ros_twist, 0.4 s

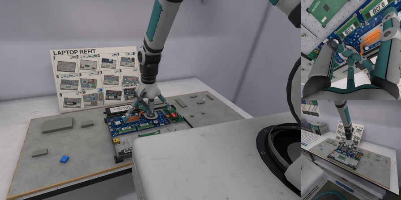R 583 63 64, 0 0 -100, 100 6 0, 6, tips 0 -11 132, 102 -33 138, 7 8 133, -7 9 133, -101 -33 138. Base. Camera -2 248 501, 81 -27 -52, -29 -96 5

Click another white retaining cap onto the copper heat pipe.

twist: {linear: {x: -0.014, y: 0.085, z: -0.027}, angular: {x: -0.01, y: -0.01, z: 0.04}}
gripper: {position: 0.000}
thumb: {thumb_x: 0.000, thumb_y: 0.000, thumb_z: 0.000}
index: {index_x: 0.000, index_y: 0.000, index_z: 0.000}
middle: {middle_x: 0.000, middle_y: 0.000, middle_z: 0.000}
ring: {ring_x: 0.000, ring_y: 0.000, ring_z: 0.000}
little: {little_x: 0.000, little_y: 0.000, little_z: 0.000}
cmd_vel: {linear: {x: 0.000, y: 0.000}, angular: {z: 0.000}}
